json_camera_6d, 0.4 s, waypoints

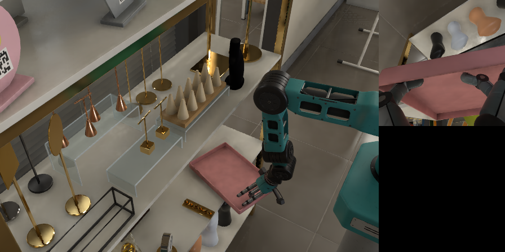R 263 252 1491, -22 52 82, -86 30 -42, 48, tips 0 -32 108, 19 87 108, 0 31 109, -19 85 110. Camera 1196, 0 -74 -67
{"arm": {"position": [0.263, 0.252, 1.491], "rotation": [0.464, 0.798, -0.385, -0.858, 0.296, -0.420], "gripper": 0.048, "thumb": [0.000, -0.032, 0.108], "index": [0.019, 0.087, 0.108], "middle": [0.000, 0.031, 0.109], "ring": [-0.019, 0.085, 0.110]}}

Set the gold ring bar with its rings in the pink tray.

{"arm": {"position": [0.259, 0.238, 1.478], "rotation": [0.471, 0.795, -0.381, -0.853, 0.301, -0.426], "gripper": 0.048, "thumb": [0.000, -0.032, 0.108], "index": [0.019, 0.087, 0.107], "middle": [0.000, 0.031, 0.109], "ring": [-0.019, 0.087, 0.108]}}
